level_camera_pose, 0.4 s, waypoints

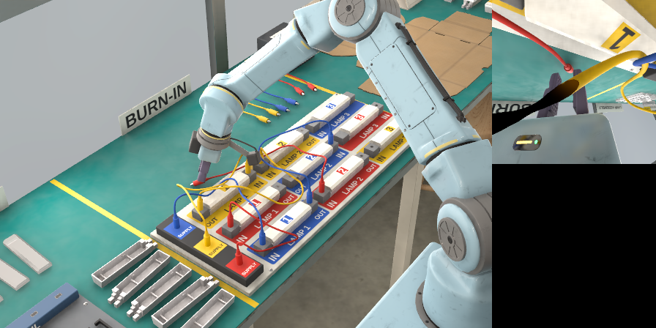R -126 913 1159, -30 95 -1, -1 -2 -100, 20. Base. Camera 1750, -2 61 79, 100 4 0
R468728540470595499499498400020 B500500500

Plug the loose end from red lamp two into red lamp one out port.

R466733539476597500496498400020
